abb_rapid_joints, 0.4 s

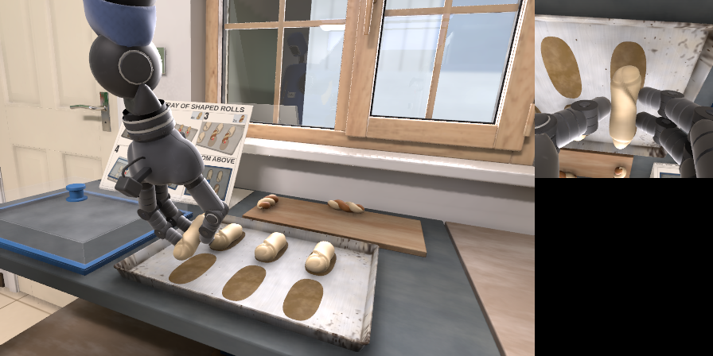R joints 6 136 -63 136 -16 -16 58, 320 -752 70, 25 -30 -92, 66 75 -7, 27, tips 0 -25 176, 15 24 178, -15 23 178. Torso joints 606. Base. Camera -160 -711 281, 92 -31 -24, -31 -95 5
MoveAbsJ [6.2,136.0,-62.6,135.6,-16.3,-15.9,58.3], vmax, fine, tool0;
g_MoveTo 26.7;
Set_thumb [0.0,-25.4,175.8];
Set_index [15.2,24.3,177.5];
Set_middle [-15.2,23.4,177.5];
Set_torso [605.7];
Set_base [0.0,0.0,0.0];

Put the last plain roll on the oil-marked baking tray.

MoveAbsJ [5.1,135.7,-61.3,133.8,-17.6,-11.6,59.1], vmax, fine, tool0;
g_MoveTo 11.9;
Set_thumb [0.0,-20.1,174.4];
Set_index [15.2,18.9,175.9];
Set_middle [-15.2,19.7,176.1];
